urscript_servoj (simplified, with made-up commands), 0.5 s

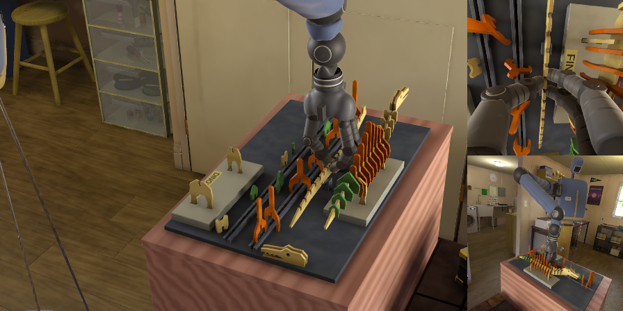R joints 99 37 -129 93 -57 1 -170, 812 -312 67, 5 -5 -100, 71 -70 7, 0, tips 0 -11 176, 15 10 178, -15 10 178. Torso joints 841. Base. Camera 284 -1552 927, 20 82 -53, 96 -27 -5
servoj([1.7340, 0.6406, -2.2482, 1.6256, -0.9994, 0.0250, -2.9602])
rq_move(255)
set_thumb([0.000, -0.011, 0.176])
set_index([0.015, 0.010, 0.178])
set_middle([-0.015, 0.010, 0.178])
set_torso([0.841])
set_base([0.000, 0.000, 0.0000])

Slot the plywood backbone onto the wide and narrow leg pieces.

servoj([1.8512, 0.6948, -2.2342, 1.7637, -1.0747, 0.0482, -2.9096])
set_thumb([0.000, 0.012, 0.163])
set_index([0.015, -0.010, 0.168])
set_middle([-0.015, -0.010, 0.168])
set_torso([0.842])
set_base([0.000, 0.000, -0.0001])
